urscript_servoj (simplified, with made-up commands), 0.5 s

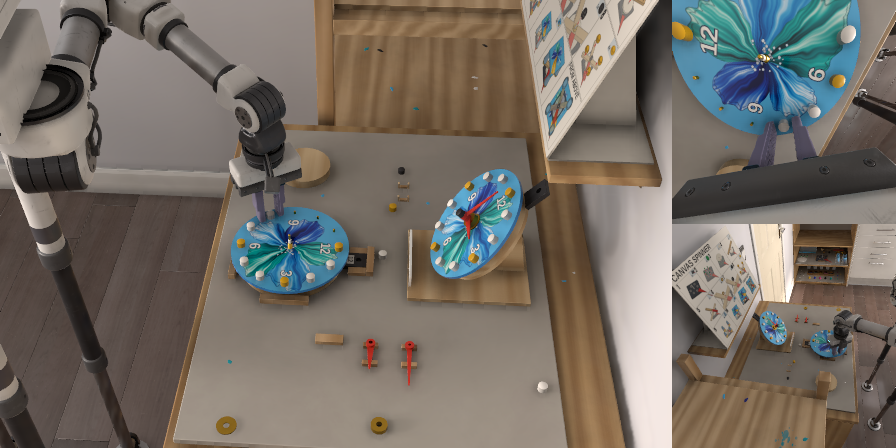R joints -96 100 100 139 91 75 22, 522 151 57, 1 0 -100, -90 -44 -1, 23. Torso joints 633. Base. Camera 658 -942 1089, -1 72 -70, 100 1 -1
servoj([-1.6747, 1.7486, 1.7499, 2.4216, 1.5952, 1.3174, 0.3827])
rq_move(201)
set_torso([0.633])
set_base([0.000, 0.000, 0.0000])

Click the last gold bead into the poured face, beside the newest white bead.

servoj([-1.6577, 1.7724, 1.6876, 2.3849, 1.5239, 1.3420, 0.4154])
rq_move(200)
